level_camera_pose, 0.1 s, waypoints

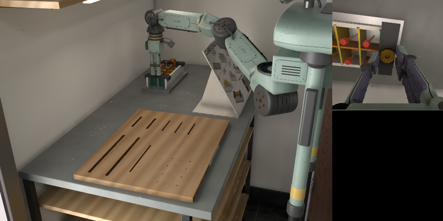R -60 590 1725, 0 100 0, -25 0 -97, 32. Base. Camera 690, -1 42 91, 100 3 0
R485647681500600500475500403032 B500500500

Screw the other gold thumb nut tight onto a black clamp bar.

R485647681500600500476500403036
